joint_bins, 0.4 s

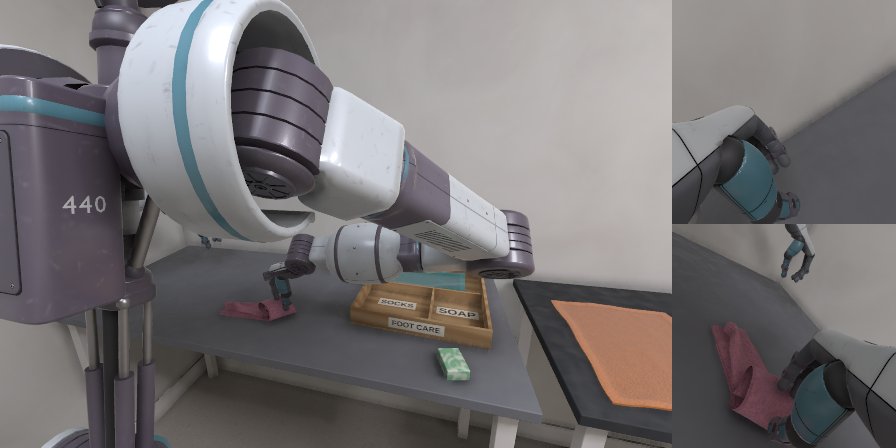R joints 67 40 -95 123 15 -50 55, 479 67 55, 12 12 -99, 66 73 16, 37, tips 22 29 153, 30 87 155, 6 86 154. L joints 80 75 -90 99 45 -32 50, 702 496 139, 14 0 -99, -99 0 -14, 38, tips 22 -29 153, 30 -87 155, 6 -87 154. Torso joints 548. Base. Camera -280 -379 558, 91 31 -29, 31 -95 -4

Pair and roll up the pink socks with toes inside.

120 126 126 118 117 135 131 57 128 132 128 128 123 128 128 123 128 128 128 128 128 128 128 128 81 128 128 128 128 128 128 128 128 128 128 128 128 128
